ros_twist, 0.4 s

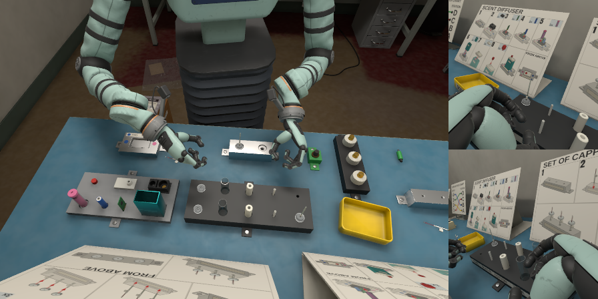R 450 -99 108, -8 82 -56, 100 10 1, 18, tips 13 18 91, 14 61 91, 5 37 63. L 489 75 82, 50 -65 -57, -79 -61 0, 6, tips 15 -26 91, 15 -53 92, 5 -37 62. Camera 818 -95 618, -59 7 -81, 12 99 -1

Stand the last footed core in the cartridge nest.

right_twist: {linear: {x: 0.000, y: 0.000, z: 0.000}, angular: {x: 0.00, y: 0.00, z: 0.00}}
right_gripper: {position: 0.018}
right_thumb: {thumb_x: 0.000, thumb_y: 0.000, thumb_z: 0.000}
right_index: {index_x: 0.000, index_y: 0.000, index_z: 0.000}
right_middle: {middle_x: 0.000, middle_y: 0.000, middle_z: 0.000}
left_twist: {linear: {x: 0.206, y: 0.079, z: -0.045}, angular: {x: -0.04, y: -0.04, z: 0.47}}
left_gripper: {position: 0.006}
left_thumb: {thumb_x: 0.000, thumb_y: 0.000, thumb_z: 0.000}
left_index: {index_x: 0.000, index_y: 0.000, index_z: 0.000}
left_middle: {middle_x: 0.000, middle_y: 0.000, middle_z: 0.000}
